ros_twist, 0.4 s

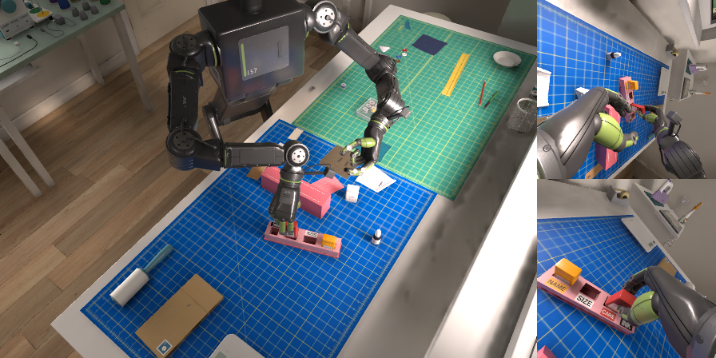R 518 -134 82, 1 -2 -100, 73 -69 2, 16, tips 15 31 124, 24 62 125, 6 62 125, -10 43 56, -22 42 51. L 461 85 193, 0 -100 1, -65 0 76, 36, tips 15 -21 124, 24 -72 125, 6 -72 125, -10 -40 66, -22 -39 60. Base. Camera 1107 -429 1102, -59 24 -77, 43 90 -5

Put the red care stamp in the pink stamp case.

right_twist: {linear: {x: 0.000, y: 0.000, z: -0.049}, angular: {x: -0.01, y: -0.01, z: 0.00}}
right_gripper: {position: 0.001}
right_thumb: {thumb_x: 0.000, thumb_y: 0.000, thumb_z: 0.000}
right_index: {index_x: 0.000, index_y: 0.000, index_z: 0.000}
right_middle: {middle_x: 0.000, middle_y: 0.000, middle_z: 0.000}
right_ring: {ring_x: 0.000, ring_y: 0.000, ring_z: 0.000}
right_little: {little_x: 0.000, little_y: 0.000, little_z: 0.000}
left_twist: {linear: {x: 0.000, y: 0.000, z: 0.000}, angular: {x: 0.00, y: 0.00, z: 0.00}}
left_gripper: {position: 0.037}
left_thumb: {thumb_x: 0.000, thumb_y: 0.000, thumb_z: 0.000}
left_index: {index_x: 0.000, index_y: 0.000, index_z: 0.000}
left_middle: {middle_x: 0.000, middle_y: 0.000, middle_z: 0.000}
left_ring: {ring_x: 0.000, ring_y: 0.000, ring_z: 0.000}
left_little: {little_x: 0.000, little_y: 0.000, little_z: 0.000}
cmd_vel: {linear: {x: 0.000, y: 0.000}, angular: {z: 0.000}}
